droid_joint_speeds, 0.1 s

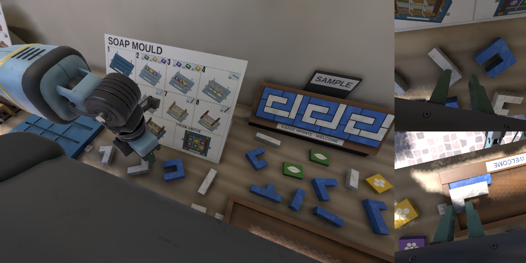R joints 113 95 -96 137 100 -91 42, 254 -378 925, -25 12 -96, 1 99 12, 19. L joints 125 61 -108 143 -94 80 61, 321 234 928, 1 -1 -100, -33 -94 1, 30. Torso joints 426. Base. Head 21 53. Camera 173 26 1326, 56 21 -80, 36 -93 0

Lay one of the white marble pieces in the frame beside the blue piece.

[-0.04, -0.07, -0.02, -0.07, -0.03, 0.05, 0.00, 0.91, 0.00, 0.00, 0.00, 0.01, 0.00, 0.00, 0.01, 0.72, 0.000, 0.000, 0.000, 0.00, 0.00, 0.00]
